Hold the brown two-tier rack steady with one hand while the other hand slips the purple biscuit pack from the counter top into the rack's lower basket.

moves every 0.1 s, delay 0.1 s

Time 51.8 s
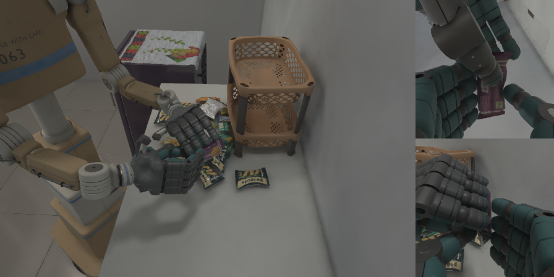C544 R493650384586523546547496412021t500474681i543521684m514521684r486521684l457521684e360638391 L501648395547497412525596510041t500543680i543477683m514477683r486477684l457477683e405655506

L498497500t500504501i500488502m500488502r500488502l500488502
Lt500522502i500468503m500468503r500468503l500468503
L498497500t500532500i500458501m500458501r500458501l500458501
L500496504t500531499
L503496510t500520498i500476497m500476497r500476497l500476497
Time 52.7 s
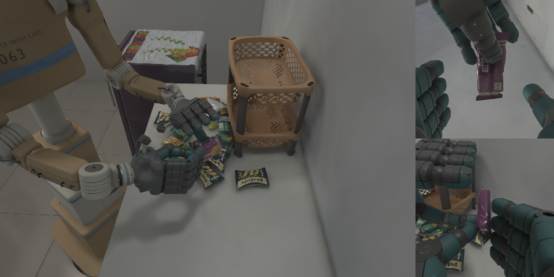C544 R493650384586523546548496412021t500474681i543521684m514521684r486521684l457521684e360638391 L504646404548496412525596510123t500576681i543428684m514428684r486428684l457428684e408655513

L498497541495489500500i500499500m500499500r500499500l500499500
L495498544494486500500
L493499545494485500500
L493498545495485500500
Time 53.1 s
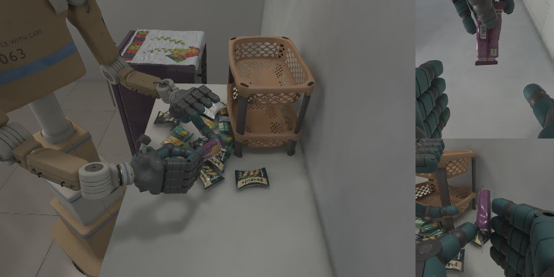C544 R492650385586523546548496412021t500474681i543521684m514521684r486521684l457521684e360638391 L504646423561491422523597507124t500576680i543427684m514427684r486427684l457427684e400656524

L493498545495484501500
L493498546495483502500
L493498547496483503500
L493497548496482503500
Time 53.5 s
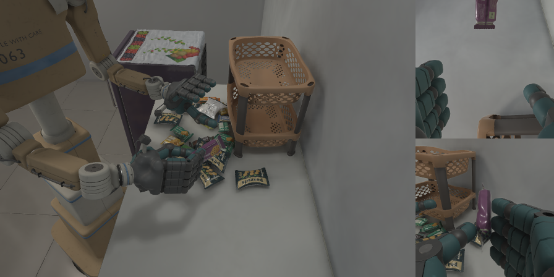C544 R493650385586523546548496412021t500474681i543521684m514521684r486521684l457521684e360638391 L503646443578488438519598506124t500576680i543427684m514427684r486427684l457427684e386656532

L493497550497481504500
L494497550497481505500
L495498550497481505500
L495497550497481504500
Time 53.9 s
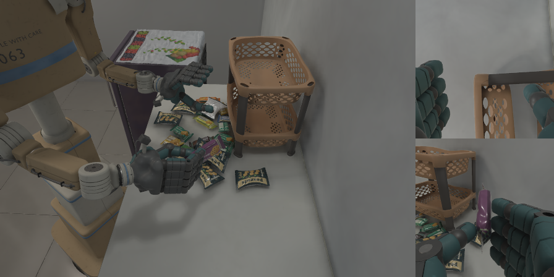C544 R492650385586523546548496412021t500474681i543521684m514521684r486521684l457521684e360638391 L501646467593492463510599505124t500576680i543427684m514427684r486427684l457427684e371654539

L495497550497481504500
L495498550497481504500
L494498548497482504500
L493498544497483503500
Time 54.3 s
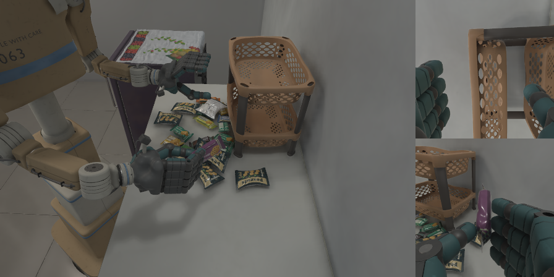C544 R493650385586523546548496412021t500474681i543521684m514521684r486521684l457521684e360638391 L500645486599497485504600503124t500576680i543427684m514427684r486427684l457427684e367652543

L494498534498487502500
L496498521498491501500
L497498510499495501500
hold
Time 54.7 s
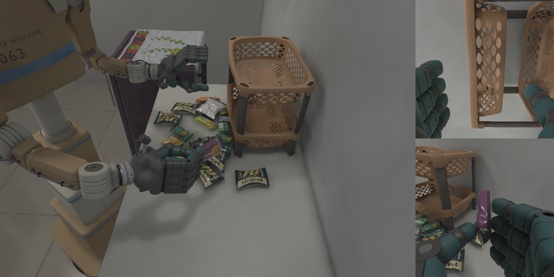C544 R493650385586523546548496412021t500474681i543521684m514521684r486521684l457521684e360638391 L498645500600500501500600500124t500576680i543427684m514427684r486427684l457427684e364650546

hold
hold
hold
hold
R496497497498499499500 L503498501
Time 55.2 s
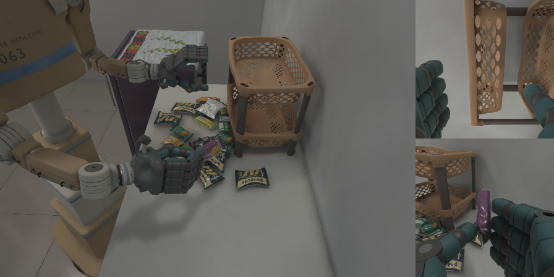C544 R493650385586523546548496412021t500474681i543521684m514521684r486521684l457521684e360638391 L498645500600500502500600500124t500576680i543427684m514427684r486427684l457427684e364650546

R492496493496499497500 L510499502500499500500
R486494485493499494500 L520499503
R481493480490498492500 L529499503500498499500
R477492476487497490500 L535500503
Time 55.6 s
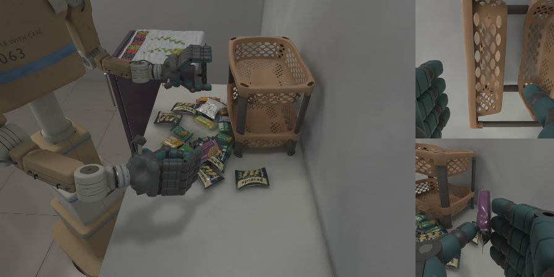C544 R489649380587521545548486414021t500474681i543521684m514521684r486521684l457521684e356640388 L505645501600500503500600500124t500576680i543427684m514427684r486427684l457427684e376650550

R476490476485496489500 L538500503
R475490477485497489500 L539499503500499500500
R476488479485497490500 L538498503t500497500i500502500m500502500r500502500l500502500
R476489482485496490500 L534497502t500492500i500508500m500508500r500508500l500508500
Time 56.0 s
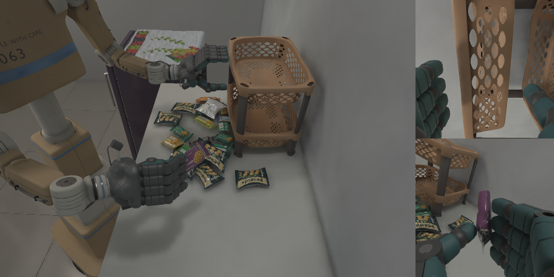C544 R479646370588518545548461422021t500474681i543521684m514521684r486521684l457521684e348642382 L522646502600499504501600500124t500576680i543427684m514427684r486427684l457427684e395648553

R477489484484496490500 L530498502t500488500i500511500m500511500r500511500l500511500
R478490485484496490500 L526498501t500488500i500511500m500511500r500511500l500511500
R478489486485496491500 L522498501t500488500i500511500m500511500r500511500l500511500
R479489488485496491500 L516498500t500501500i500511500m500511500r500511500l500511500
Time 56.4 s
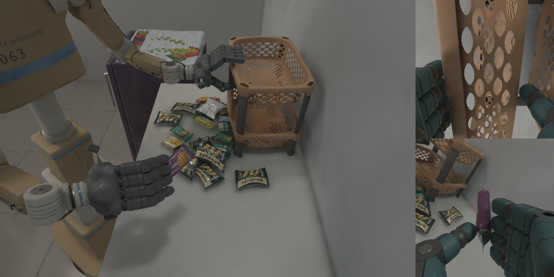C544 R470642363587517545545437437021t500474681i543521684m514521684r486521684l457521684e341642377 L536646503600499505501600500104t500567680i543438684m514438684r486438684l457438684e406646552

R479490491484496490500 L511497500t500502500i500511500m500511500r500511500l500511500
R479490492484496490500 L506498500t500496500i500498500m500498500r500498500l500498500
R480490493485496491500 L501500500t500487500i500498500m500498500r500498500l500498500
R481490494485496491500 L498501500t500478500i500501500m500501500r500501500l500501500
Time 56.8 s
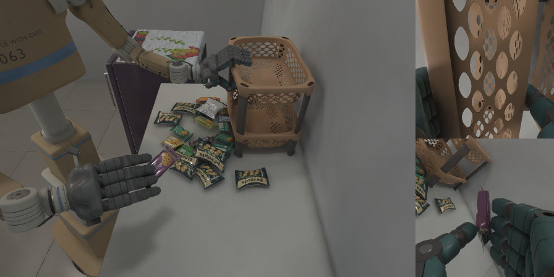C544 R462638359587516546538418457021t500474681i543521684m514521684r486521684l457521684e334643373 L540646503600500505500600500096t500566680i543445684m514445684r486445684l457445684e409645552

R482492495484496491500 L498501500t500474499i500507500m500507500r500507500l500507500
R483491496484495491500 L498499499
R483491497485495491500 L497498499t500475496i500511499m500511499r500511499l500511499
R483491498485496491500 Li500510499m500510499r500510499l500510499
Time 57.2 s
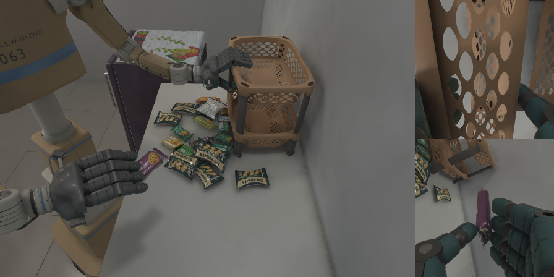C544 R456635357586516548530407477021t500474681i543521684m514521684r486521684l457521684e330643371 L541648503600500505500600500082t500556681i543448684m514448684r486448684l457448684e409645551

R483492498484496491500 L498498500t500478497i500507499m500507499r500507499l500507499
R485492499484495491500 Lt500482498i500502500m500502500r500502500l500502500
R486493499485495491500 Lt500486499i500499501m500499501r500499501l500499501
R487493500485496491500 L499495499t500489499i500498501m500498501r500498501l500498501
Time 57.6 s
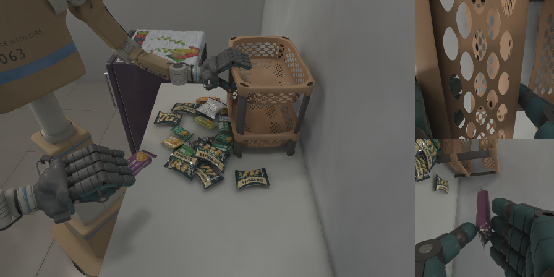C544 R448632357585517550517401505021t500474681i543521684m514521684r486521684l457521684e324642368 L540648503600500505500600500077t500556681i543453683m514453683r486453683l457453683e409645551

R487494500485496491500 L499491500t500491499i500498500m500498500r500498500
R488494500485495491500 L498485500i500499500m500499500r500499500l500499500
R488494501484495490500 L497479499t500488499
R489494501484496490500 L497473499t500484499i500501500m500501500r500501500l500501500
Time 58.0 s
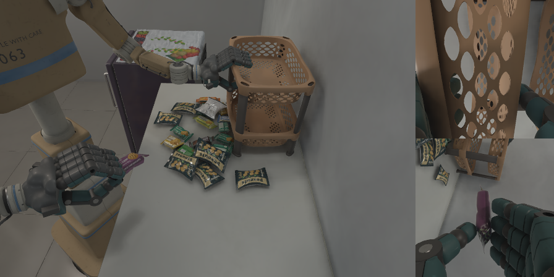C544 R445630357584517551504403525021t500474681i543521684m514521684r486521684l457521684e320642367 L540646503600500505500600500082t500558680i543451683m514451683r486451683l457451683e410645552

R489495501485496491500 L498468500t500483499i500502500m500502500r500502500l500502500
R490495501485496491500 L498465500
R491496501485496490500 L499465500t500484499
R493496501485496490500 L499466499
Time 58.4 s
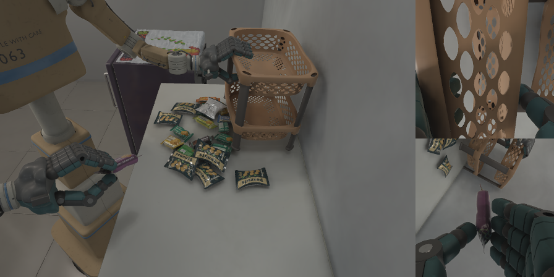C544 R441629357584518552489413547021t500474681i543521684m514521684r486521684l457521684e317641365 L540635503600502505498600500081t500558680i543451683m514451683r486451683l457451683e414640557

R493496501485496490500 L498467499
R494496501485496490500 L496468497500501497500
R495497501485496490500 L494470493500503497500
R495497502485497490500 L489476485500506497500
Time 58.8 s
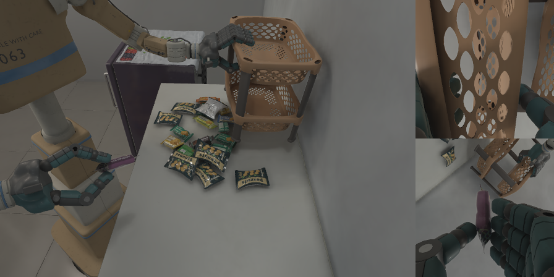C544 R439628358583518553474428565021t500474681i543521684m514521684r486521684l457521684e315641365 L540623502600502504498600500081t500558680i543451683m514451683r486451683l457451683e420634561

R496497501485497490500 L484483476500509497500
R496498501485497490500 L480489469500511497500
R497499500485497490500 L479492465500513497500
R497499500485497490500 L478494463500514497500
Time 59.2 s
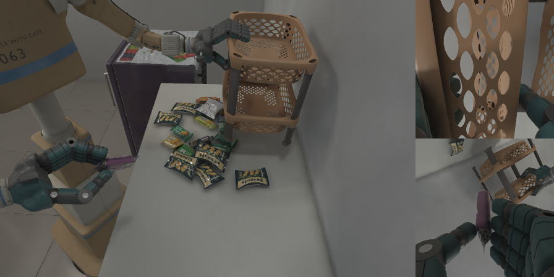C544 R438627359583518552460453579021t500474681i543521684m514521684r486521684l457521684e314641365 L533617491600501490499600500081t500558680i543451683m514451683r486451683l457451683e419635562

R498498501485497490500 L477495463500515497500
R498498502484497490500 L477495463500515498500
R497498501485497490500 L478495463499515498500
R497498501486497491500 L478495462499515498500
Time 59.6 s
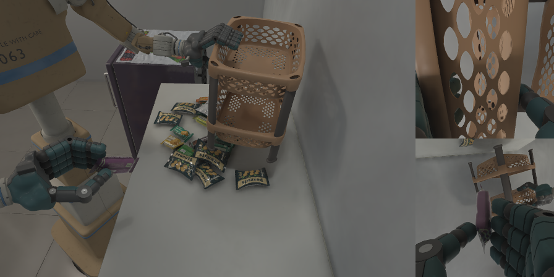C544 R438627359584518552453475584021t500474681i543521684m514521684r486521684l457521684e314641366 L526616477596501473499600501081t500558680i543451683m514451683r486451683l457451683e415638560

R497499500487497492500 L477495462499515498500
R498499501491498494500 L477494462499515498500
R498498500495499496500 L477495462499515498500
R498498500497499498500 L477495462499516498500
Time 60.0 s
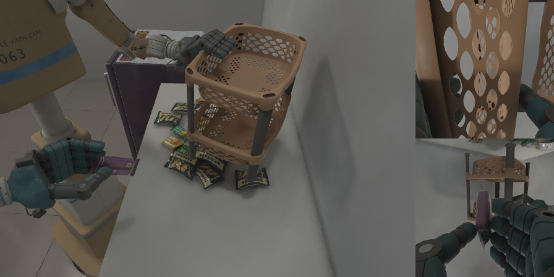C544 R437628359584518552447498585021t500474681i543521684m514521684r486521684l457521684e314642366 L515616458587501451499600501081t500558680i543451683m514451683r486451683l457451683e411644552

L478494462499516498500
L478494462498515498500
L478494462498515498500
L478494462498515498500
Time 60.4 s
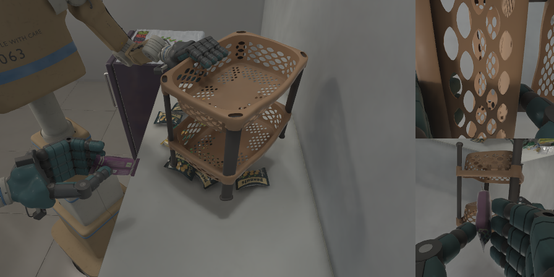C544 R437627359583518552447500585021t500474681i543521684m514521684r486521684l457521684e314641366 L508615444577501437500600501081t500558680i543451683m514451683r486451683l457451683e410647546

L478493464498515498500
L481495468499514499500
R498498501 L484495473499512499500
L487495480498509499500
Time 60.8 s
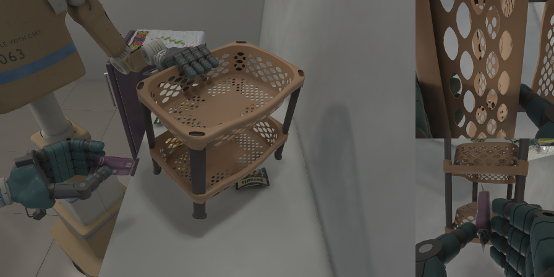C544 R437627359583518552447500585021t500474681i543521684m514521684r486521684l457521684e314642366 L498615427562501422500600502081t500558680i543451683m514451683r486451683l457451683e410651535

L490495485498507499500
L492496489498506499500
L493496491498505499500
hold
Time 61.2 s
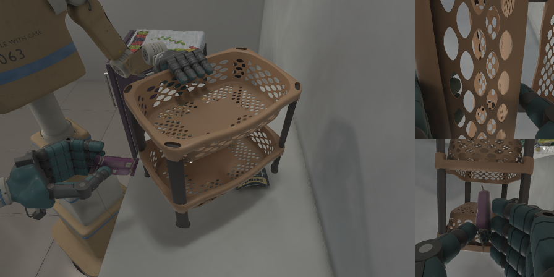C544 R437627359583518552447500585021t500474681i543521684m514521684r486521684l457521684e314642366 L495615421556501417500600502081t500558680i543451683m514451683r486451683l457451683e410652532

hold
hold
L499496501497500499500
hold
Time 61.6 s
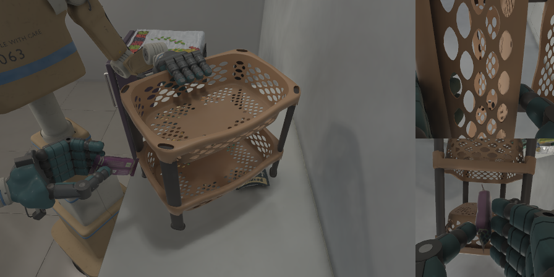C544 R437627359583518552447500585021t500474681i543521684m514521684r486521684l457521684e314642366 L494615420554501416500600501081t500558680i543451683m514451683r486451683l457451683e410652531

hold
R502499502502500499500
R507500503504501498500
R514502504508501497500 L498497501497500498500
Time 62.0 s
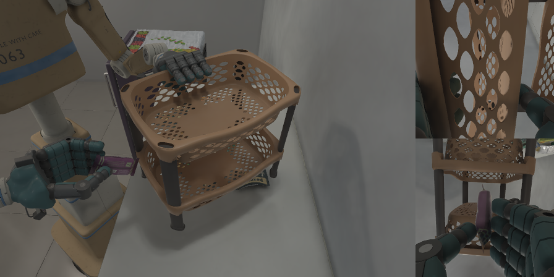C544 R438628359583517553447499585021t500474681i543521684m514521684r486521684l457521684e314642366 L494614420554501416500600501081t500558680i543451683m514451683r486451683l457451683e410652531

R519504505510500497500
R521505509511500496500
R520505512512501496500
R520508514511501495500
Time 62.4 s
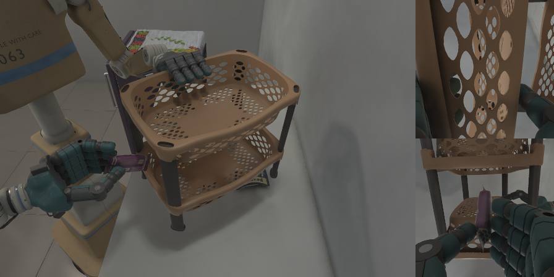C544 R445629361584506554447490584021t500474681i543521684m514521684r486521684l457521684e322644371 L494615420554500416500600500081t500558680i543451683m514451683r486451683l457451683e409652531

R519510515509501495500 L498495501
R519512515507501496500
R518512514506501498500
R516513513504500501500
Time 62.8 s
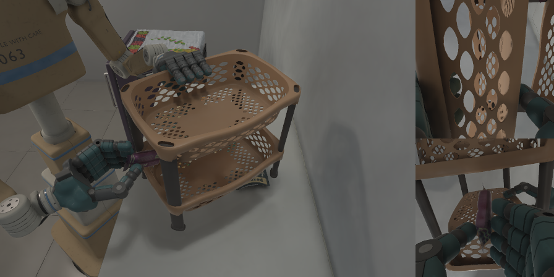C544 R456635368585491553447481582021t500474681i543521684m514521684r486521684l457521684e332648381 L494615420554500416500600500081t500558680i543451683m514451683r486451683l457451683e410652531

R514512512503499504500
R514509511502499507500
R514507510502500509500
R514506510502500509500
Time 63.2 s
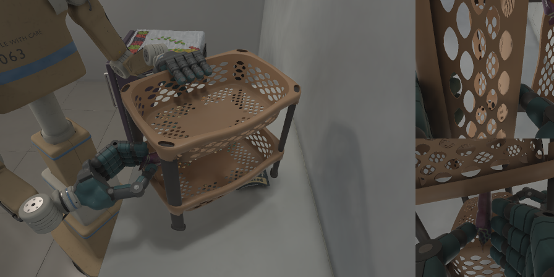C544 R463640373585494553447474581021t500474681i543521684m514521684r486521684l457521684e338647385 L495615420554500416500600500081t500558680i543451683m514451683r486451683l457451683e410652531

R514505511502500508500
R515504512501500507500
R515504512500500506500
R515504512498500506500
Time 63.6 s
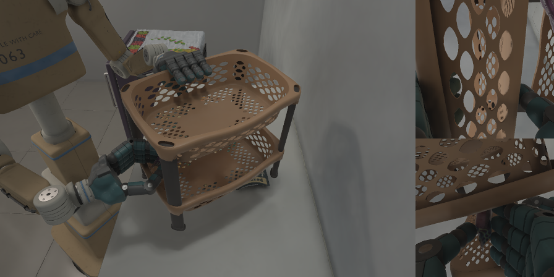C544 R470643377585502553451466580021t500474681i543521684m514521684r486521684l457521684e342646387 L495615420554500416500600500081t500558680i543451683m514451683r486451683l457451683e410652531

R515505511497500506500
R514504511496499508500
R513504510495499510500
R511505509495500511500
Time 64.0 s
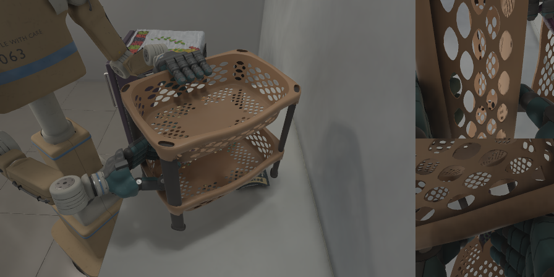C544 R477646382584512553453465581021t500474681i543521684m514521684r486521684l457521684e349644389 L495615420554500416500600500081t500558680i543451683m514451683r486451683l457451683e409652531

R509506508495500511500
R506507506496500511500
R504507505496500510500
R502508503496501509500
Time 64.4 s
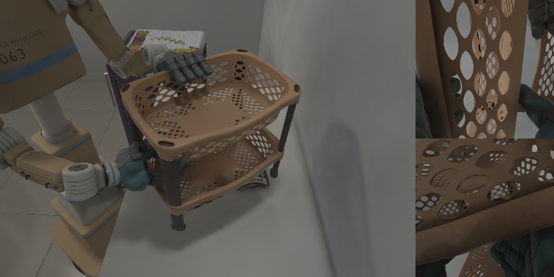C544 R483651386580531552460463584021t500474681i543521684m514521684r486521684l457521684e356640390 L495615420554499416500600500081t500558680i543451683m514451683r486451683l457451683e409652531

R501507503496500509500
R500507503497500508500
R500506503497500508500
R499506502497500507500
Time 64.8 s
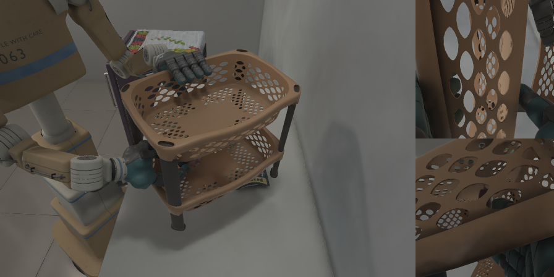C544 R484654387576542550464462586021t500474681i543521684m514521684r486521684l457521684e359639391 L495615420554500416500600500081t500558680i543451683m514451683r486451683l457451683e409652531

R499504501498500505500
hold
R498500500499500501500
hold
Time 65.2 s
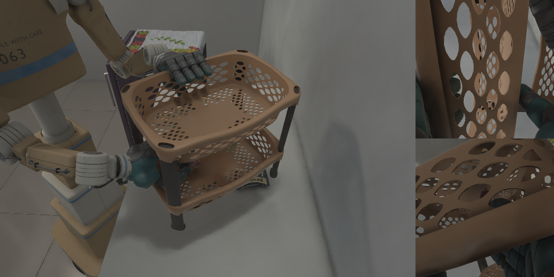C544 R484657387572549549467462587021t500474681i543521684m514521684r486521684l457521684e361637391 L495615420554500416500600500081t500558680i543451683m514451683r486451683l457451683e410652531

hold
hold
Rt500509497
Rt500505498i500499499m500499499r500499499l500499499
Rt500497499i500506499m500506499r500506499l500506499
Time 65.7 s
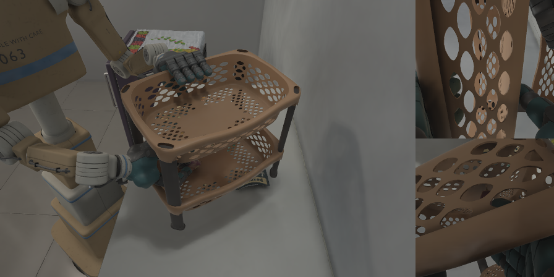C544 R484657387572550548468462587022t500473681i543521684m514521684r486521684l457521684e361637391 L495615420554500416500600501081t500558680i543451683m514451683r486451683l457451683e410652531

Rt500492499i500511499m500511499r500511499l500511499
Rt500491500i500510500m500511500r500511500l500510500
Rm500507500
Rt500494500r500503500
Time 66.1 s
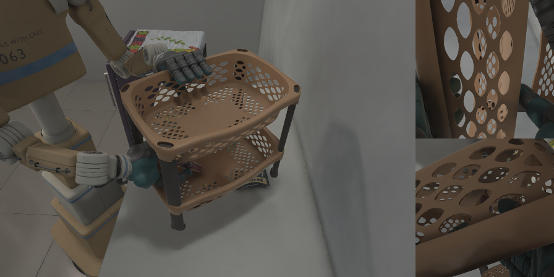C544 R484657387572550548468463587039t500467680i543531683m514531683r486531683l457531683e362637391 L495614420554500416500600500081t500558680i543451683m514451683r486451683l457451683e410652531

Rm500501500
Rt500497500
hold
R497497500500500499500
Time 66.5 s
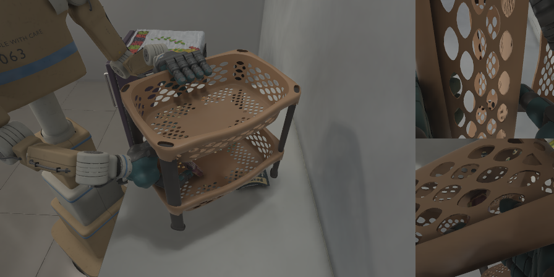C544 R484657387572550548468463587043t500463680i543532684m514532684r486532684l457532684e362637391 L495615420554500416500600500081t500558680i543451683m514451683r486451683l457451683e409652531

R496495499500500497500
R494492498500499495500
R492488496500498493500
R490485494501498491500t500501500
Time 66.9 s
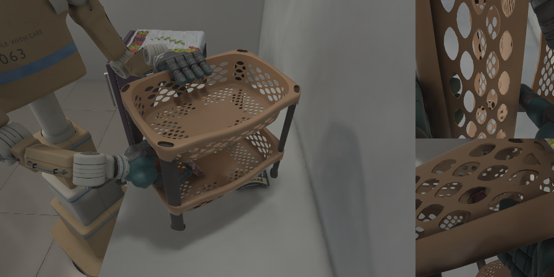C544 R483655387574547549465465587043t500463680i543532684m514532684r486532684l457532684e360638391 L495615420554500416500600500081t500558680i543451683m514451683r486451683l457451683e409652531

R487485492502498489500
R484484491502499488500t500502500
R481485489504500488500 Lt500485499i500501500m500501500r500501500l500501500
R478486487505500488500
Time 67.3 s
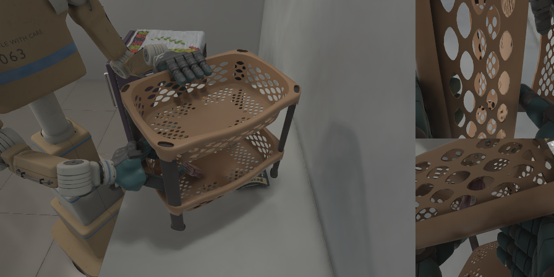C544 R478649383579533551458469585043t500464680i543532684m514532684r486532684l457532684e354641389 L495615420554500416500600500081t500558680i543451683m514451683r486451683l457451683e409652531

R474487484504499490500
R472485482502499493500
R471484481499499496500
R471485482496499499500
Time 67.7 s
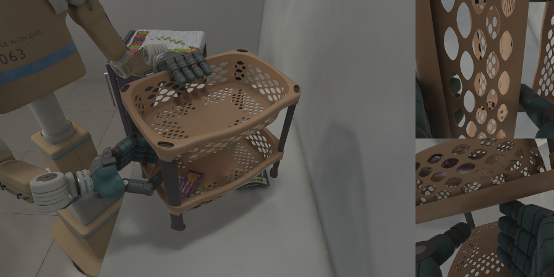C544 R466643375582521553454471584042t500464680i543532684m514532684r486532684l457532684e341645383 L494615420554500416500600500081t500558680i543451683m514451683r486451683l457451683e410652531

R471485483495499501500
R471485482495499502500
R472484482496499503500
R472484482498499503500
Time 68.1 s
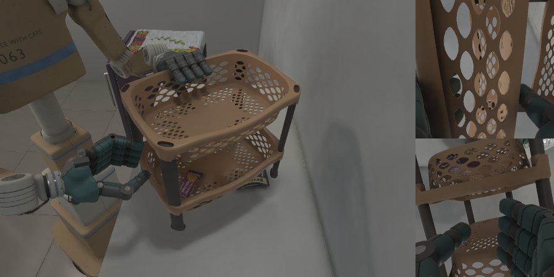C544 R454637367581528552454476585042t500464680i543532684m514532684r486532684l457532684e332644375 L494614420554500416500600500081t500558680i543451683m514451683r486451683l457451683e410652531

R471486482
R471489482
R477492486500500500500
R485494491
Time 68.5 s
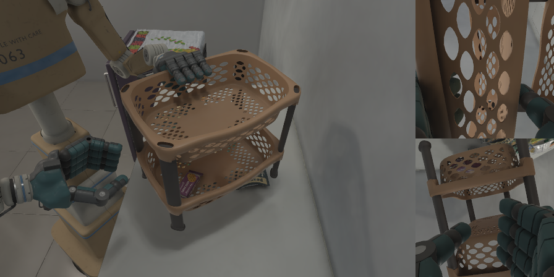C544 R443633360580530552454476585042t500465680i543532684m514532684r486532684l457532684e322641366 L494614420554500416500600500081t500558680i543451683m514451683r486451683l457451683e410652531

R492497497
hold
hold
hold
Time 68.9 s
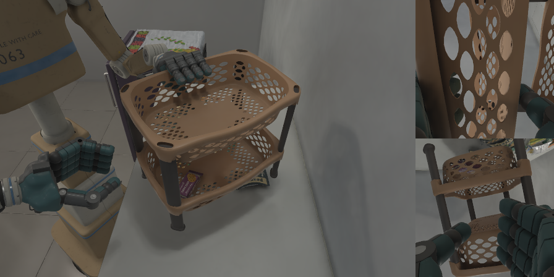C544 R441632359580530552454476585042t500465680i543532684m514532684r486532684l457532684e320641365 L494615420554500416500600500081t500558680i543451683m514451683r486451683l457451683e410652531

hold
hold
L501497506498498499500
L505497513498495499500
L510497524498492498500
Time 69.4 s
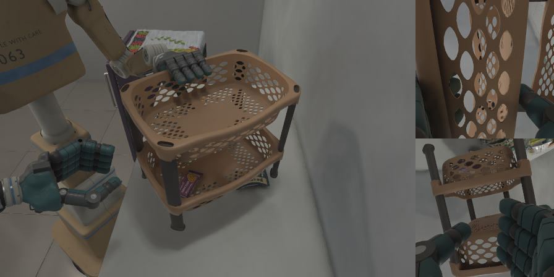C544 R441632359580529552454476585042t500465680i543532684m514532684r486532684l457532684e321641365 L495614421554500416500600500081t500558680i543451683m514451683r486451683l457451683e410652531

R499498501 L515497532498489498500
L518499538498486498500
L519498539498485498500
L519498539498485498500
